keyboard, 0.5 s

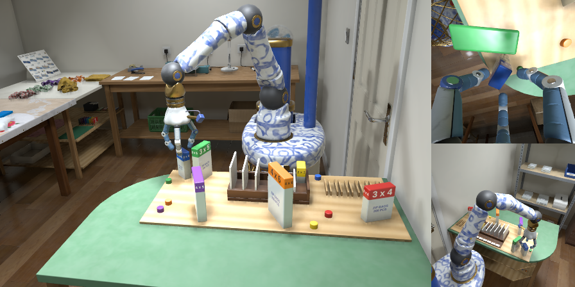R -146 473 1133, 0 100 0, -85 0 -52, 55, tips 0 -36 147, 31 18 146, -31 18 147. Base. Camera 596, -2 38 92, 100 5 0

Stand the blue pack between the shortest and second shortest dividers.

> f17
